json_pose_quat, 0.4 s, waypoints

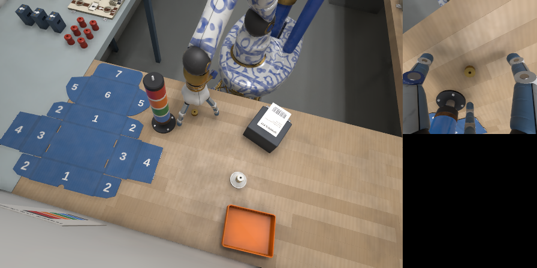R 442 -65 40, -2 -1 -100, 69 72 -2, 142, tips 0 -81 147, 71 41 147, -71 41 147. Base. Camera 797 107 718, -37 -14 -92, -46 88 5
{"arm": {"position": [0.442, -0.065, 0.040], "rotation": [0.008, -0.373, -0.928, 0.007], "gripper": 0.142, "thumb": [0.000, -0.081, 0.147], "index": [0.071, 0.041, 0.147], "middle": [-0.071, 0.041, 0.147]}, "base": [0.000, 0.000, 0.000]}

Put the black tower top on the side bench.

{"arm": {"position": [0.438, -0.062, 0.075], "rotation": [0.008, -0.411, -0.912, 0.006], "gripper": 0.122, "thumb": [0.000, -0.069, 0.147], "index": [0.059, 0.034, 0.147], "middle": [-0.060, 0.034, 0.147]}}
